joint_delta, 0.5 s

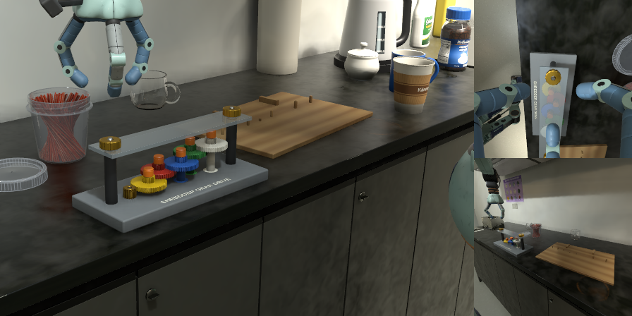R joints -57 42 67 -7 66 83, 328 521 195, 0 1 -100, 92 -39 0, 60, tips 0 -38 140, 33 19 140, -33 19 139. Torso joints 274. Base. Camera -505 1048 447, 69 -64 -34, -67 -74 3

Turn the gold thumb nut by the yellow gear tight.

done
